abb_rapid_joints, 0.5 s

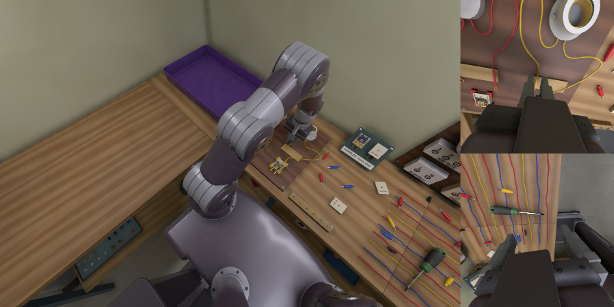R joints 40 9 31 95 0 45 42, 347 -429 171, 1 0 -100, -99 -13 -1, 94. L joints -2 41 15 93 0 31 2, 488 177 46, 0 0 -100, 1 -100 0, 16. Torso joints 695. Base. Camera -12 45 739, 34 34 -88, 71 -70 0
T_ROB_R: MoveAbsJ [40.1,9.1,30.9,94.7,0.4,44.7,42.2], vmax, fine, tool0;
T_ROB_R: g_MoveTo 94.0;
T_ROB_L: MoveAbsJ [-1.6,41.3,14.8,92.7,0.0,30.9,1.9], vmax, fine, tool0;
T_ROB_L: g_MoveTo 15.5;
Set_torso [695.4];
Set_base [0.0,0.0,0.0];

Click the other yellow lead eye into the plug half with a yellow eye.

T_ROB_L: MoveAbsJ [-1.8,44.6,16.0,91.2,-0.1,28.2,1.4], vmax, fine, tool0;
Set_base [0.0,0.1,0.0];
